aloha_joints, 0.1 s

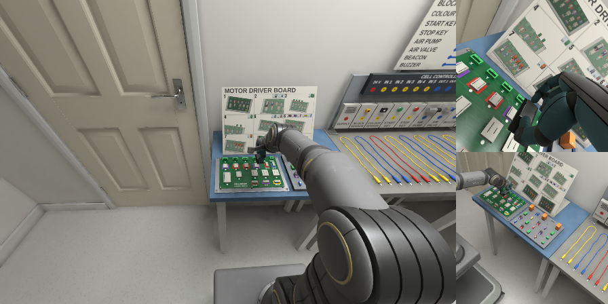R joints -2 -4 -4 114 6 31 -4, 492 5 95, 3 6 -100, 100 -3 3, 15, tips 14 19 91, 15 58 91, 5 37 58. Torso joints 371. Base. Camera 23 154 550, 74 -5 -67, -6 -100 0
[-0.030, -0.062, -0.075, 1.988, 0.101, 0.544, -0.064, 0.19, 0.014, 0.019, 0.091, 0.015, 0.058, 0.091, 0.005, 0.037, 0.058, 0.371, 0.000, 0.000, 0.000]

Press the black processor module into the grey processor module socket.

[-0.087, -0.085, 0.067, 2.055, -0.104, 0.500, 0.283, 0.16, 0.014, 0.021, 0.089, 0.015, 0.055, 0.090, 0.005, 0.037, 0.058, 0.371, 0.000, 0.000, 0.000]
